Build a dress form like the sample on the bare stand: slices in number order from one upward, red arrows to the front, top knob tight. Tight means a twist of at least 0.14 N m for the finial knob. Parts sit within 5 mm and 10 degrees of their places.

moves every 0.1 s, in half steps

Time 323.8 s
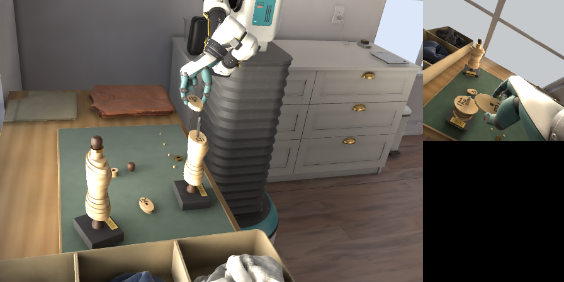C529 R500628542506598481404500471023t515519624i514570625m507545563r490543556l478542550e521625626

hold
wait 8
Rt501527493r500501500
R499496503
hold
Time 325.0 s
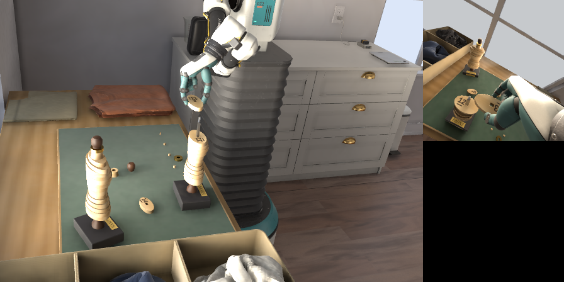C529 R500628542506598481404500470023t514519624i514570625m507545563r490543556l478542550e521626626

hold
hold
R510496480
R517496454
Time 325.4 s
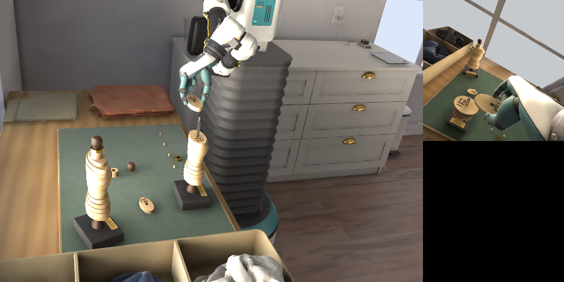C529 R500629540506598481404500470023t514519624i514570625m507545563r490543556l478542550e521625625

R525496437
R524498439
R517498458
R510500480
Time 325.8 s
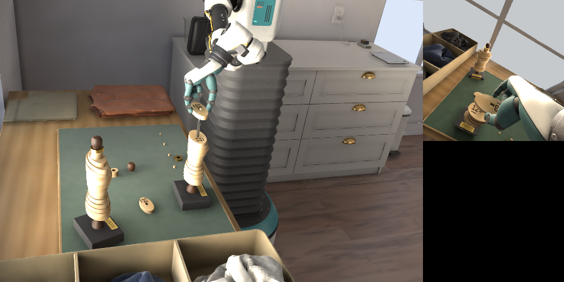C529 R503629529506598481404501471023t514519624i514570625m507545563r490543556l478542550e526614619

R505500496
R501502502
R501498502
hold
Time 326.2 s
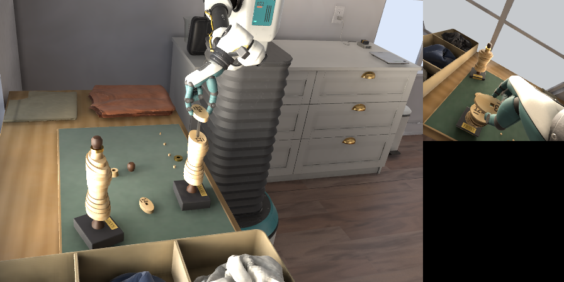C529 R504630528506598481404500471023t514519624i514570625m507545563r490543556l478542550e526613619

hold
R502496504
hold
R502498504
R500500504
R500502504
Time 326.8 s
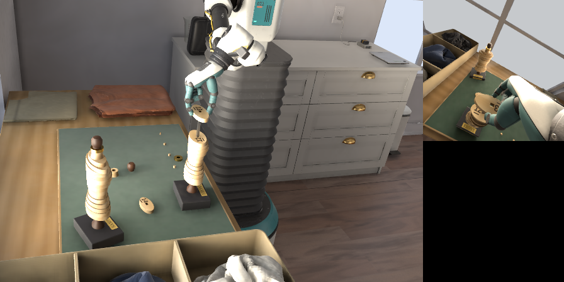C529 R504630527506598481404500470023t514519624i514570625m507545563r490543556l478542550e526613619

R500502504
R502500504
R502500504
R502502504
